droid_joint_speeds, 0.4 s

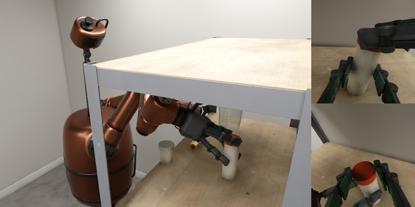R joints 147 26 96 116 96 92 -109, 449 -604 154, 89 -5 -46, -6 -100 0, 52. L joints 137 -12 -105 32 -15 19 -16, 458 -599 74, 33 -89 -33, -94 -35 -1, 46. Torso joints 488. Camera 68 -1198 512, 21 92 -34, 97 -23 -2

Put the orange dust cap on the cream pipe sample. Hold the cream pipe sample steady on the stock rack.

[-0.02, 0.00, 0.03, 0.05, 0.03, -0.01, -0.06, 0.69, 0.00, -0.01, 0.00, -0.02, 0.00, 0.01, -0.01, 0.73, 0.000]
